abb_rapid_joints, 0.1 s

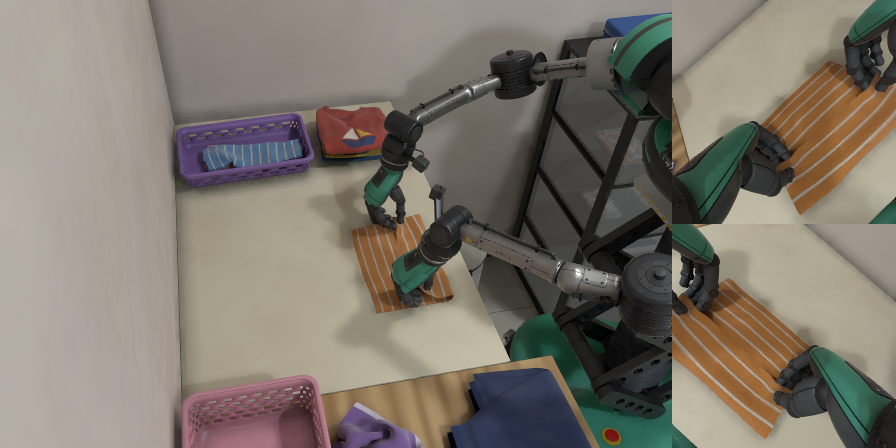R joints 68 43 -60 79 68 -75 23, 579 -206 782, -40 9 -91, 91 19 -38, 3, tips 15 38 124, 21 57 125, 4 57 125, -13 56 122, -28 58 109. L joints 87 18 -88 69 75 -66 45, 581 -10 786, -39 -8 -92, -91 22 36, 5, tips 15 -37 124, 21 -57 125, 4 -57 125, -13 -57 122, -28 -59 110. Torso joints 198. Base. Camera 918 780 1772, -14 -70 -69, -98 20 0
T_ROB_R: MoveAbsJ [68.1,42.6,-60.1,79.4,68.5,-74.9,23.2], vmax, fine, tool0;
T_ROB_R: g_MoveTo 3.5;
T_ROB_R: Set_thumb [14.9,38.2,124.4];
T_ROB_R: Set_index [20.6,56.8,125.1];
T_ROB_R: Set_middle [4.4,56.7,124.8];
T_ROB_R: Set_ring [-12.8,55.9,121.6];
T_ROB_R: Set_little [-27.5,57.8,109.2];
T_ROB_L: MoveAbsJ [87.1,17.6,-88.4,69.3,74.5,-66.0,44.6], vmax, fine, tool0;
T_ROB_L: g_MoveTo 5.0;
T_ROB_L: Set_thumb [15.1,-37.1,123.8];
T_ROB_L: Set_index [20.7,-57.4,124.8];
T_ROB_L: Set_middle [3.7,-56.9,124.9];
T_ROB_L: Set_ring [-12.7,-56.8,121.7];
T_ROB_L: Set_little [-28.0,-58.8,109.5];
Set_torso [197.6];
Set_base [0.0,0.0,0.0];

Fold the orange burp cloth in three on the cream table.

T_ROB_R: MoveAbsJ [65.4,46.4,-60.0,85.9,65.0,-67.9,25.4], vmax, fine, tool0;
T_ROB_R: g_MoveTo 11.1;
T_ROB_R: Set_thumb [14.9,35.2,124.4];
T_ROB_R: Set_index [20.6,58.8,125.1];
T_ROB_R: Set_middle [4.4,58.7,124.8];
T_ROB_R: Set_ring [-12.8,58.9,121.6];
T_ROB_R: Set_little [-27.5,60.8,109.2];
T_ROB_L: MoveAbsJ [86.8,21.3,-90.0,77.1,66.6,-60.8,51.0], vmax, fine, tool0;
T_ROB_L: g_MoveTo 13.7;
T_ROB_L: Set_thumb [15.1,-33.1,123.8];
T_ROB_L: Set_index [20.7,-60.4,124.8];
T_ROB_L: Set_middle [3.7,-60.8,124.9];
T_ROB_L: Set_ring [-12.7,-60.8,121.7];
T_ROB_L: Set_little [-27.0,-62.8,109.5];
Set_base [-0.1,0.0,0.0];
